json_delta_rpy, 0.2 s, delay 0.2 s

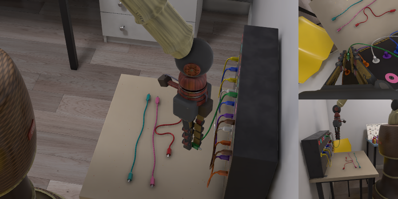R 650 -74 962, 3 -1 -100, 54 84 1, 12. Camera 603 -798 1878, -5 68 -73, 100 7 -1

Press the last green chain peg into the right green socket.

{"arm": {"position": {"x": 23.8, "y": -6.0, "z": 19.2}, "rotation": {"roll": 0.1, "pitch": 0.3, "yaw": 5.8}, "grip": 0.05}}
